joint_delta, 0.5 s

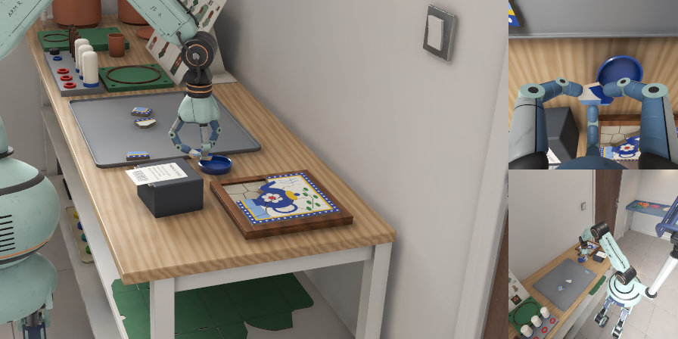R joints 104 36 103 16 45 5, -151 -492 46, 0 0 -100, -51 -86 0, 34, tips 0 -25 132, 22 12 132, -22 12 132. Torso joints 144. Base. Camera -1803 6 813, 85 -33 -42, -34 -94 4

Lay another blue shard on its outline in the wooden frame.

R569604329426571975485t500502499i494499497m505499497 B500500500
